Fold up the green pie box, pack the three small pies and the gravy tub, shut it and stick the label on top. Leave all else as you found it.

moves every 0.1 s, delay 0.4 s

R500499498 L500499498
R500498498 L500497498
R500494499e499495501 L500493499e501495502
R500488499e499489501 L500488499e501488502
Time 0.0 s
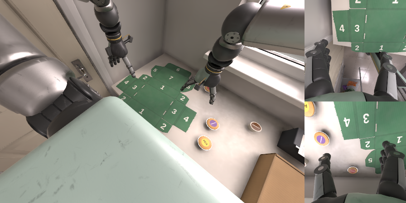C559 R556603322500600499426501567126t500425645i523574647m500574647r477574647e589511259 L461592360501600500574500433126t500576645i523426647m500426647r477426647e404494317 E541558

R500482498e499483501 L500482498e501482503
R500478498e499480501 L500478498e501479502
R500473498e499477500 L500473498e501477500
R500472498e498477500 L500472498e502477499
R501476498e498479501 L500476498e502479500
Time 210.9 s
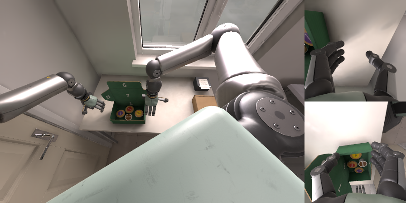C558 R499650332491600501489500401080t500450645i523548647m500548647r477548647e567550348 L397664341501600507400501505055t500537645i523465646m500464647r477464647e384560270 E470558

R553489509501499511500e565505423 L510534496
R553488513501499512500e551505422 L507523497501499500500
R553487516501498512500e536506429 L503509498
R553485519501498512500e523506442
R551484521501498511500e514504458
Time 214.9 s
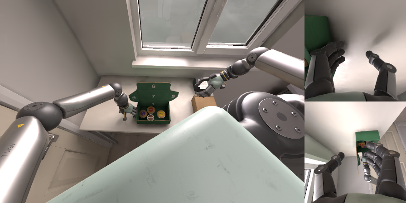C558 R576633354436577502497500400056t500462645i523536647m500536647r477536647e631554280 L454681337501600507400501503054t500537645i523465646m500465647r477465646e409576283 E470558

L528497498
L503487499r500498501
L477476499501502500500r500499501
L467468498503509498500r500501500
R497498498 L472467496504516495500
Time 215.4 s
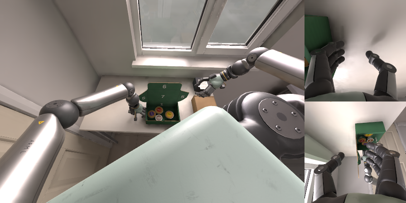C558 R576633354436577502497500400056t500462645i523536647m500536647r477536647e631554280 L471682336501600507400501503054t500537645i523465646m500465647r477464646e420578286 E470558

L483470496505521494500
L493475495506523493500e470481489
L498477496506524493500
L498478496506524493500
L498478496506524493500
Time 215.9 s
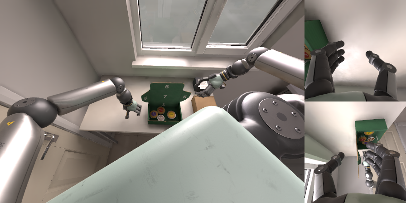C558 R575633354436577502497500400056t500462645i523536647m500536647r477536647e631554280 L462668336507599511402505520054t500537645i523465646m500465647r477464647e408571284 E470558

L497478496506524492500
L496478497507524492500
L497478497507524492500
L500478500507524492500
L502478503506524492500
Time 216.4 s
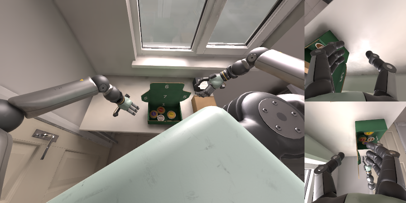C558 R576633354436577502497500400056t500462645i523536647m500536647r477536647e631554280 L461656335526596515422512561054t500537645i523465646m500465647r477464646e392562278 E470558

L504479509507524492500
L506480517507523492500
L512481527507522490500
L517481535507522490500
L518483538507520490500
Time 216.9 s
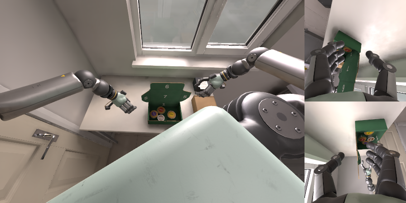C558 R576633354436577502497500400056t500462645i523536647m500536647r477536647e631554280 L462644336545589510458511590054t500537645i523465646m500465647r477464646e385557273 E470558

L518485537506517491500
L511491522504509494500
L503496506502503498500
hold
hold
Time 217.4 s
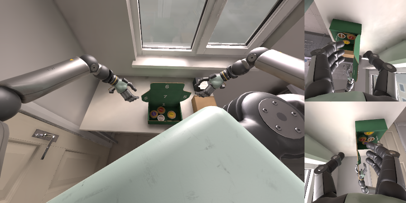C558 R576633354436577502497500400056t500462645i523536647m500536647r477536647e631554280 L470634352562578499498503600054t500537645i523465646m500465647r477464646e398553282 E470558

L499499498
hold
hold
hold
L500499498
